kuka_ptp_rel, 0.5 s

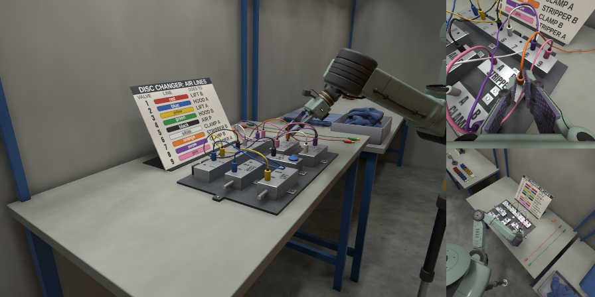R joints -30 114 81 135 107 102 -120, 642 -172 90, 70 19 -69, 27 -96 1, 15. Torso joints 604. Base. Camera 675 902 362, 20 -93 -31, -98 -21 -2

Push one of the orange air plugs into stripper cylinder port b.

PTP_REL {A1 0.19, A2 -1.20, A3 1.48, A4 -0.04, A5 0.47, A6 -0.86, A7 -0.47}
GRIP(0.0)
